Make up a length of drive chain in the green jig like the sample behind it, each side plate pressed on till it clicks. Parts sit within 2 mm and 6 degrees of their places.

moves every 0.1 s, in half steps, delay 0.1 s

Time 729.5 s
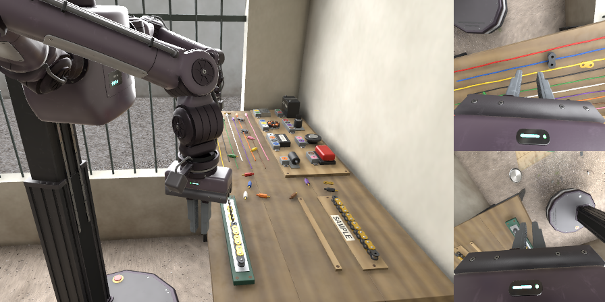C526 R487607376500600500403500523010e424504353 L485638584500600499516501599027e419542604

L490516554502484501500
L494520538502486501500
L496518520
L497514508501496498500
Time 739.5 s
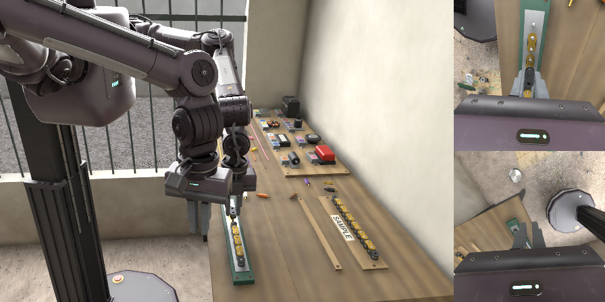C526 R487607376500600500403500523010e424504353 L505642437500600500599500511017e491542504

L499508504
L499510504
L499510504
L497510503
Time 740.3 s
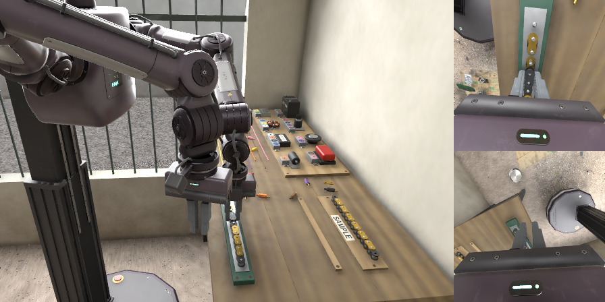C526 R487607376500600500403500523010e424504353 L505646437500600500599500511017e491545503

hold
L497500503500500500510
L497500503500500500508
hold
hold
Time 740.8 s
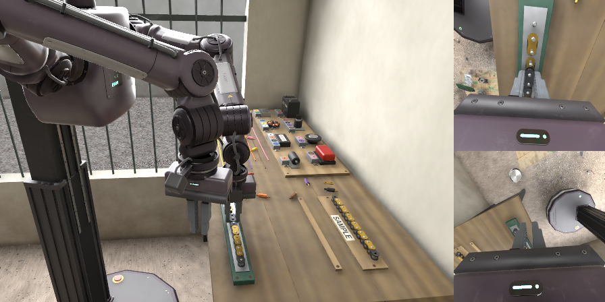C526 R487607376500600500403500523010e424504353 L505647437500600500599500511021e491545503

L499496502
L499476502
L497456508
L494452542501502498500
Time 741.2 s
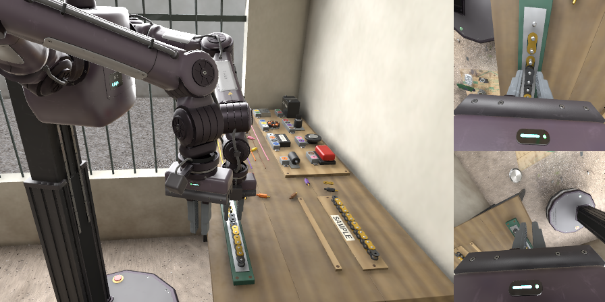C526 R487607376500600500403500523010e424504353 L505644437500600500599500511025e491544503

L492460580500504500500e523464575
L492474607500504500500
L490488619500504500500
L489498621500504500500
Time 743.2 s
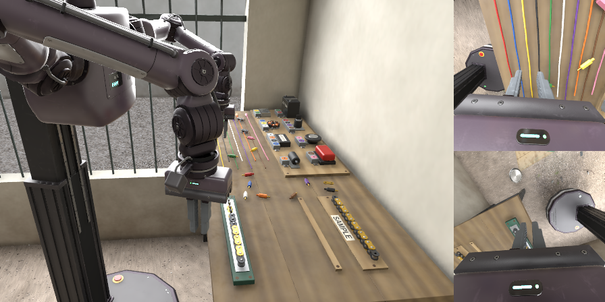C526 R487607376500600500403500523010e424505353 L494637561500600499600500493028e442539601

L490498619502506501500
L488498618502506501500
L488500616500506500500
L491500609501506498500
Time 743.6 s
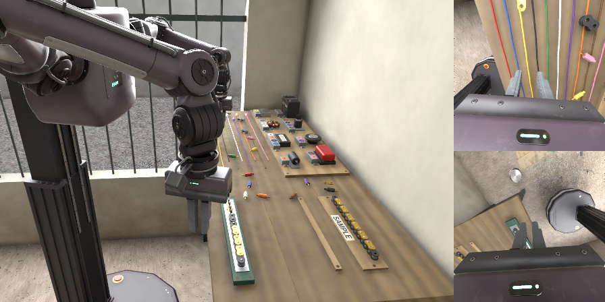C526 R487607376500600500403500523010e424505353 L492637591500600499599500489028e424543604

L492500599
L492504586502504501500
L493510571
L495514553
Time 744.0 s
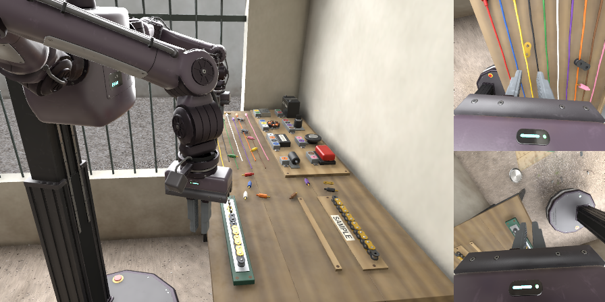C526 R487607377500600500403500523010e424505353 L490638609500600499599500486028e421542604

L496518537501502498500
L497518520
L496514507
L497506501
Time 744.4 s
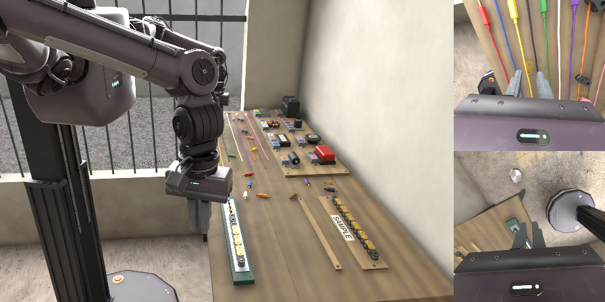C526 R487607377500600500403500523010e424505353 L490643616500600499599500485028e423542604

hold
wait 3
L497498497
L498498493
hold
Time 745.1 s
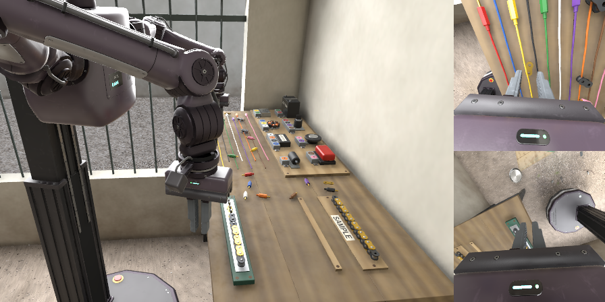C526 R487607377500600500403500523010e424505353 L490643616500600500599500485028e423542604

hold
hold
L496510499
L496524501
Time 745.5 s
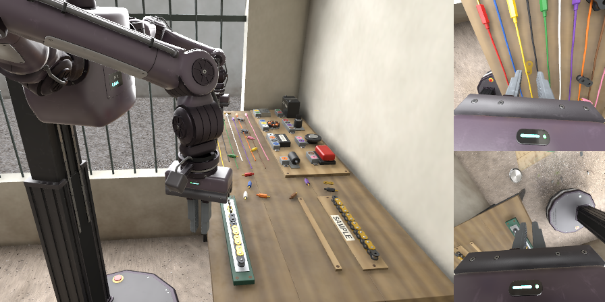C526 R487607377500600500403500523010e424505353 L490643616500600500599499485028e424542604

L497530501502502501500
L500530500
L499524497500500500500
L497516497
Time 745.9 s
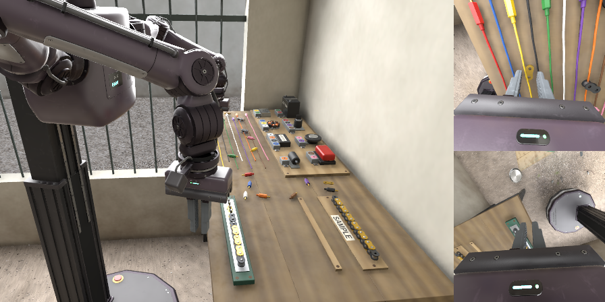C526 R487607377500600500403500523010e424505353 L490650616500600500599500484028e428541603

L496508499
hold
hold
L498498499500500500472
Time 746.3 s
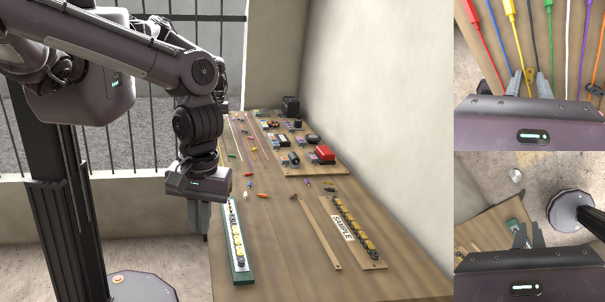C526 R487607376500600500403500523010e424505353 L489652616500600500599500484028e428541603

hold
hold
hold
hold
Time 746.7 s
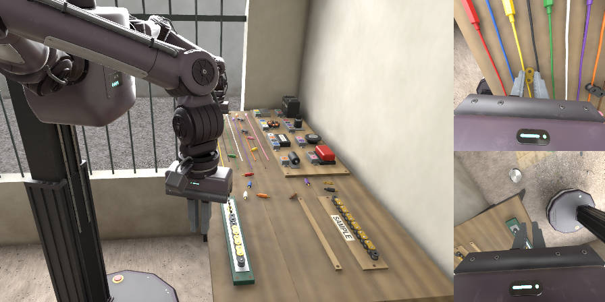C526 R487607376500600500403500523010e424505353 L489652616500600500599500484015e428541603

hold
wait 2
L499474497
L498450493
L499436466500498500500
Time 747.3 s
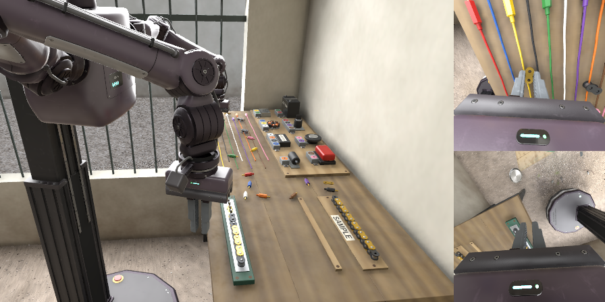C526 R487607377500600500403500523010e424505353 L490648616500600500599500484015e427541603

L501434433500496500500
L505454403500496500500
L508478382499496502500
L508494376499494502500
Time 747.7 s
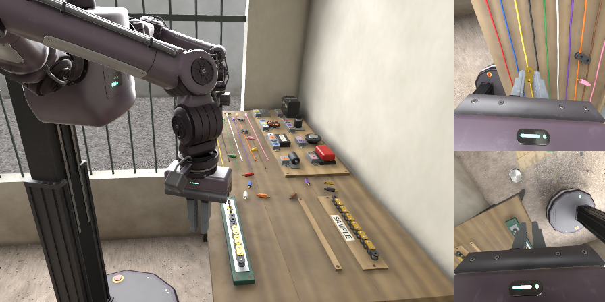C526 R487607376500600500403500523010e424505353 L491637599500600500599500487015e422541604

L510498377500494500500
L508500376498496499500
L505498377498496499500
L506498375500494500500
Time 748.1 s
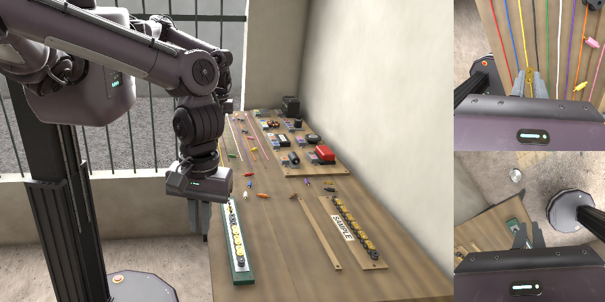C526 R487607376500600500403500523010e424505353 L494637572500600500600500491015e431540603

Re504500499 L505498377500494500500e594488472
L508498376498494499500e601484462
L510498377498494499500
L505500377500494500500
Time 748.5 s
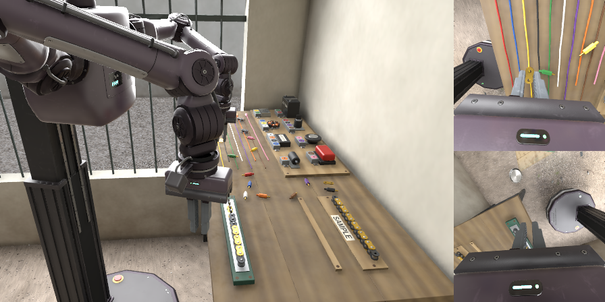C526 R487607376500600500403500523010e424505353 L496637541500600500600500496015e456538595

L505498377500496500500
L507498378498496499500e598498417
L507498378498494499500
L507498378500494500500
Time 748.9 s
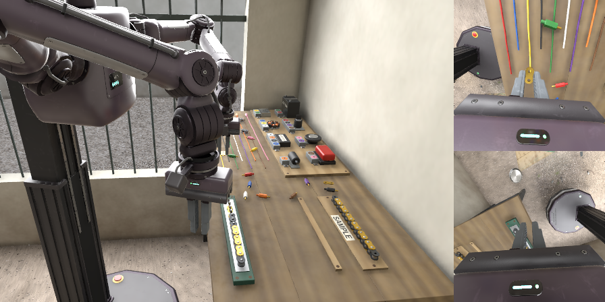C526 R487607376500600500403500523010e424505353 L498637517500600500600500499015e473538583

L507498378500494500500
L507498378498496499500e561506388
L507498380498496499500
L507498380498494499500
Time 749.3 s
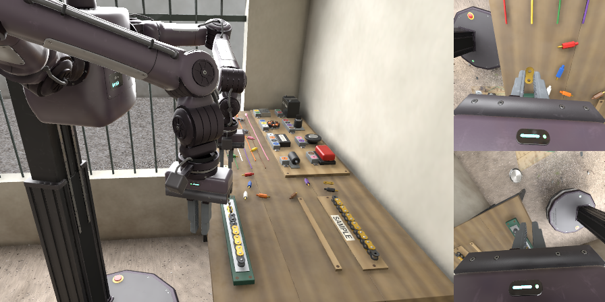C526 R487607376500600500403500523010e423505353 L501637486500600500600500503015e491540553

L507500378500494500500
L509500380500496500500e516508377
L506498382498496499500e505486377
L506498388499496497500e496490380
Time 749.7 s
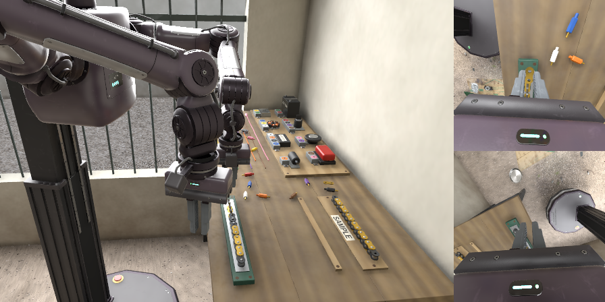C526 R487607376500600500403500523010e423505353 L503637462499600501600501507015e495542533

L507500397499496497500e486502392
L505502411498496499500
L504504425
L502512444498498499500
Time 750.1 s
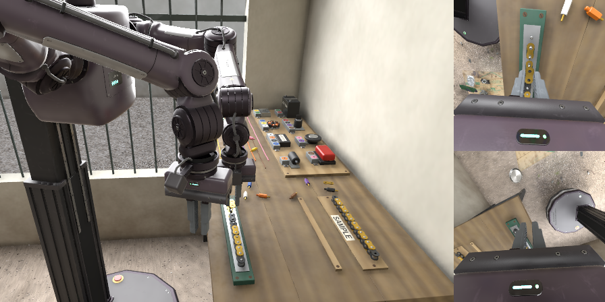C526 R487607376500600500403500523010e424504353 L505638438500600501600500510015e492542505

L501514458
L501514477
L500514494500498500500
L497508501
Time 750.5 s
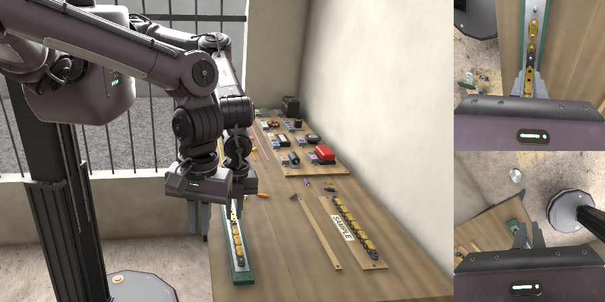C526 R487607376500600500403500523010e424504353 L506641432500600500599500511015e489544499

hold
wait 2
L499498504
L498498506
L497498508
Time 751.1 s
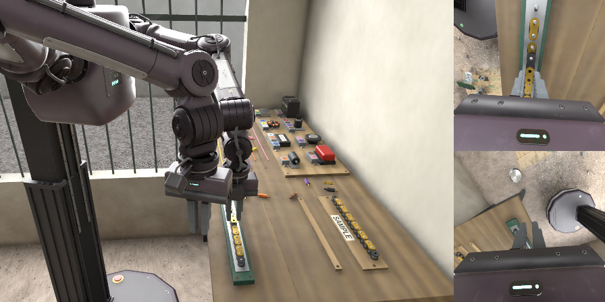C526 R487607376500600500403500523010e424504353 L506642432500600500599500512015e489545498

hold
hold
hold
L499500504
L499504504
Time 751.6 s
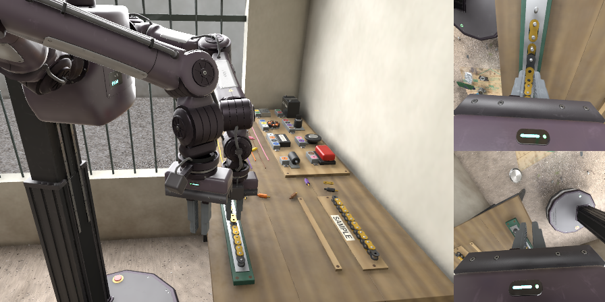C526 R487607376500600500403500523010e424504353 L506642432500600500599500512015e489545499

L499506504
L499506502
L497508501
L497508503
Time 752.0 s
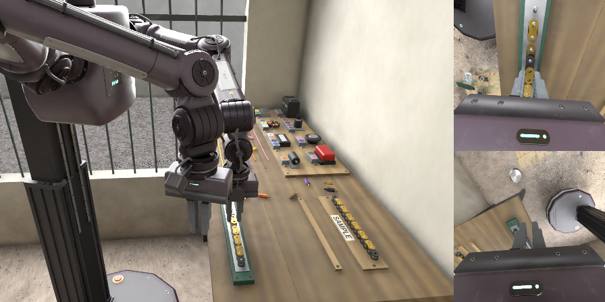C526 R487607376500600500403500523010e424504353 L506643432500600500599500512015e489546498

hold
hold
L499498502
hold
hold
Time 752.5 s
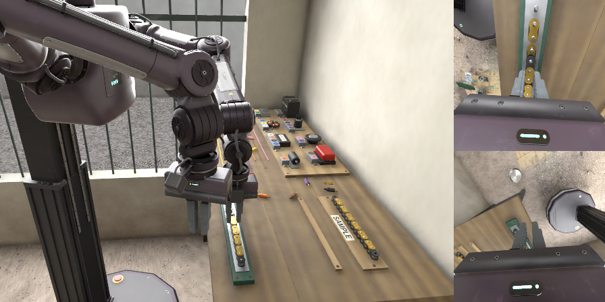C526 R487607376500600500403500523010e424504353 L506644432500600500599500512015e489546498

L497498503
L497498503500500500510
L497498503500500500507
hold
hold
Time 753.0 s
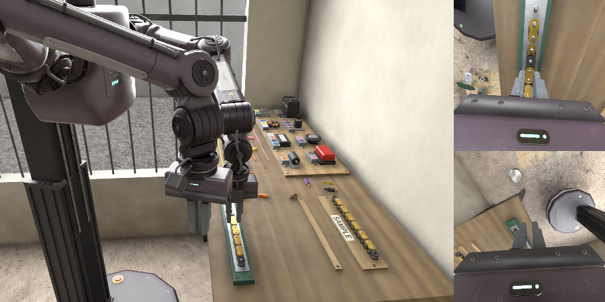C526 R487607376500600500403500523010e424504353 L506644432500600500599500512015e489546498

hold
hold
hold
L499494502
L499488504498500499488
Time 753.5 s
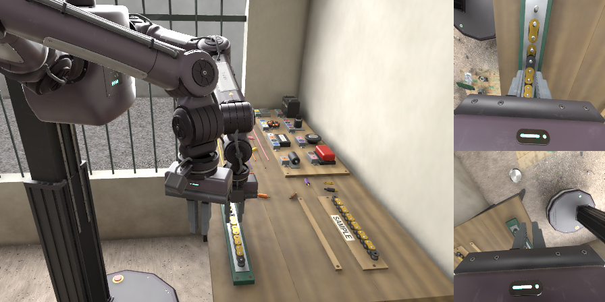C526 R487607376500600500403500523010e424504353 L506644432500600500599500512022e489546498

L497488503
hold
L497502503
L497506501
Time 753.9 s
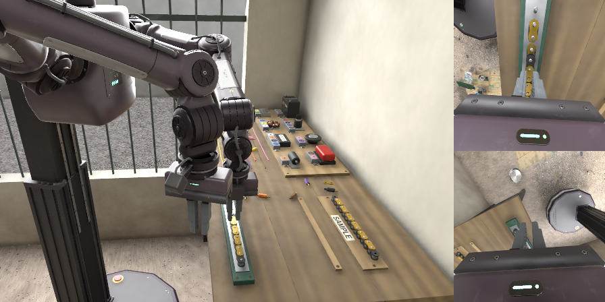C526 R487607376500600500403500523010e424504353 L506642432500600500599500512010e489545499

L499512502
L499516504
L499520504
L499528504
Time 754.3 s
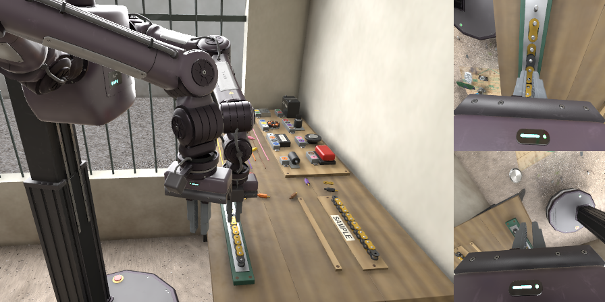C526 R487607376500600500403500523010e424504353 L506643432500600499599500512010e489546499

hold
L498528506502500501500
hold
hold
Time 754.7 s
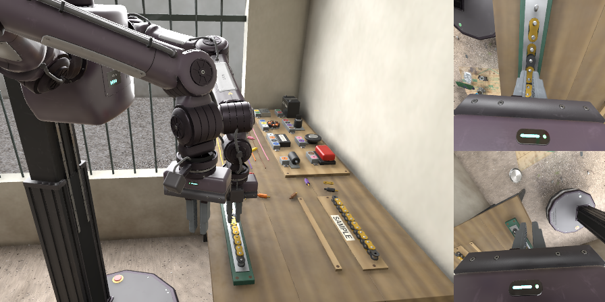C526 R487607376500600500403500523010e424504353 L506644432500600500599500512010e489546498

L498504506
L498480506
L499446504
L497418503e505436504
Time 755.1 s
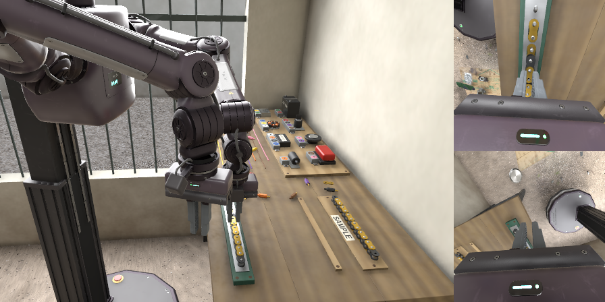C526 R488607376500600500403500523010e424504353 L506642432500600500599500511010e489546499

L492426504e503428499
L494448504e499450497
L499474504e496474494
L501492503e497494495
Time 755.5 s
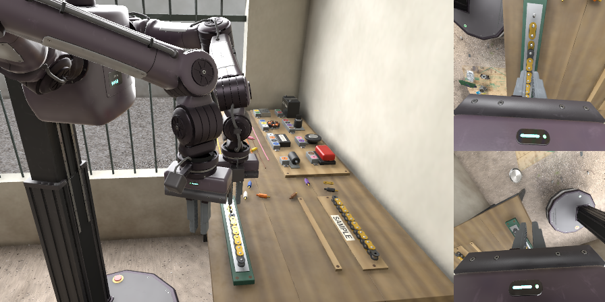C526 R487607376500600500403500523010e424504353 L505628432500600500599500511010e490533500

hold
hold
hold
hold
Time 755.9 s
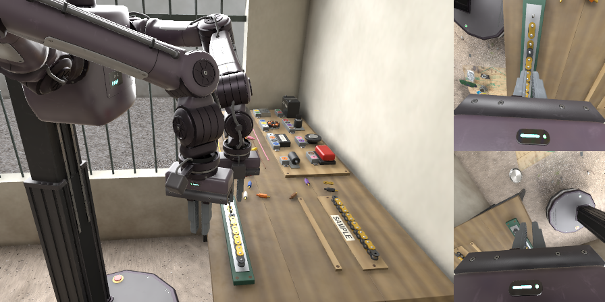C526 R487607376500600500403500523010e424504353 L506627432500600500599500512010e490532500

B503502499
B511506494
B521512488
B531518484
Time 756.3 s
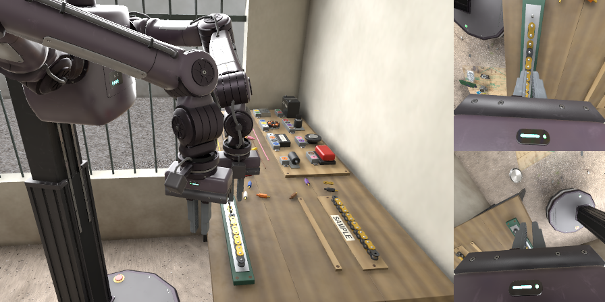C526 R488606376500600500403500524010e425504353 L507626432500600500599500511010e492532500

B537522481
B539522480
B536521481
L490496499 B530517485
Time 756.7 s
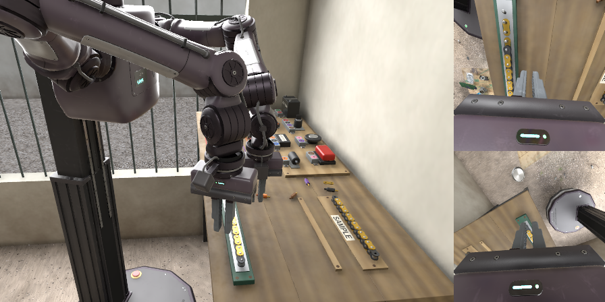C526 R500607378500600500404500529010e435504358 L522627433500600500600500505010e510532501

B520512489
B509505495
hold
hold
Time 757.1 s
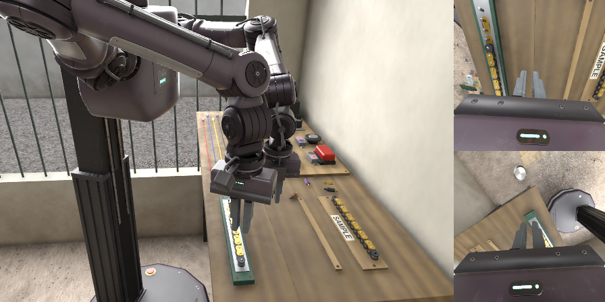C526 R507607378500600500405500533010e440504361 L531627432500600500600500502010e521532501

hold
hold
hold
hold
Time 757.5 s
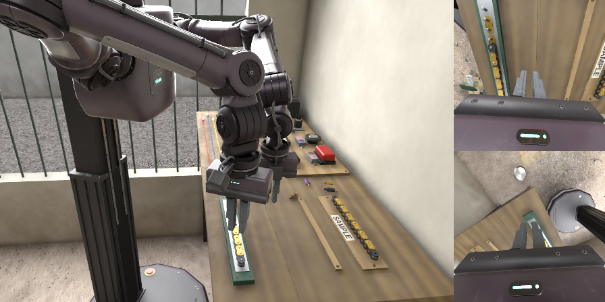C526 R505607378500600500406500533010e441504361 L529627432500600500600500502010e521532501

hold
hold
L496498526500496500500
L497502554500492500504
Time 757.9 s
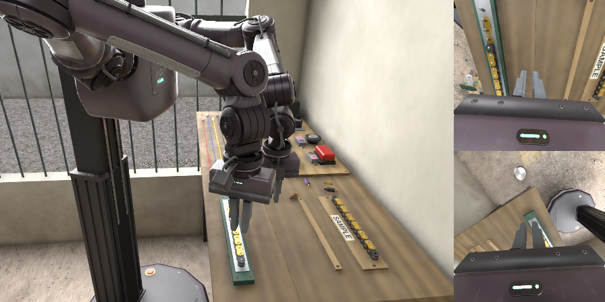C526 R506607378500600500405500533010e441504361 L530627432500600500600500502010e521532501

R501498504 L497504583500486500500
L497504604500484500507
L495506614500482500500e528498604
L494506618500480500504e518496603
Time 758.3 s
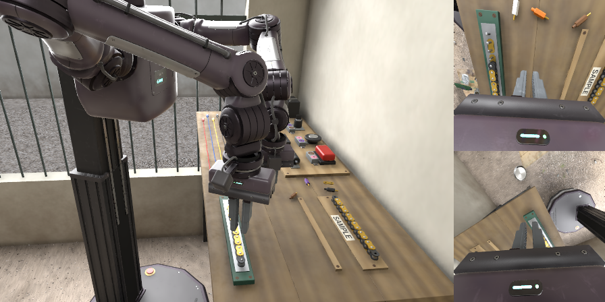C526 R506607378500600500405500533010e441504361 L529628448500600500599500511017e527532517

L493504620500480500500e510496609
L493506622500480500503
L493506622500480500500
L495506621501482503503
